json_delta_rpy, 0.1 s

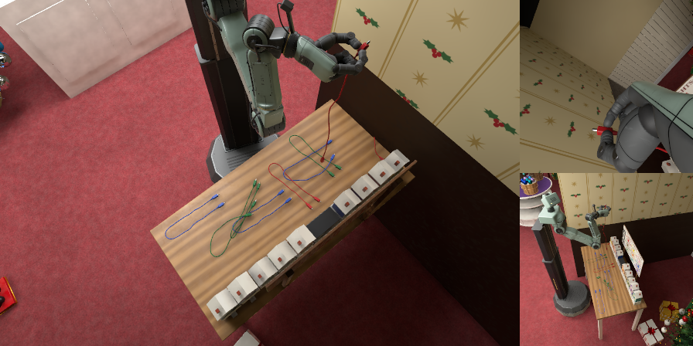R 499 258 844, 0 100 -2, 97 0 -22, 0, tips 20 43 129, 25 69 132, 8 54 76, -13 51 67. Base. Camera 989 -142 1485, -37 8 -92, 31 95 -4

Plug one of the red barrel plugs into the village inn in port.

{"arm": {"position": {"x": 0.4, "y": 0.7, "z": 1.5}, "rotation": {"roll": 0.2, "pitch": -0.2, "yaw": -0.2}}}
